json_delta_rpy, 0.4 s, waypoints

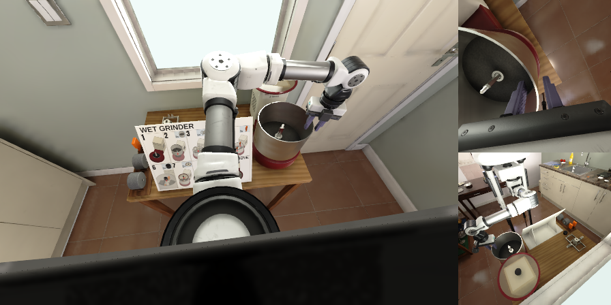R 611 -383 965, 1 1 -100, -35 -94 -1, 30. Base. Head -6 58. Camera 238 -8 1432, 52 -6 -85, -11 -99 0

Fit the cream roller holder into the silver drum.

{"arm": {"position": {"x": 13.8, "y": 35.6, "z": 60.3}, "rotation": {"roll": 0.3, "pitch": -1.6, "yaw": 3.5}, "grip": 0.33}, "base": {"forward": 0.0, "left": -0.1, "turn_left": 0.0}}
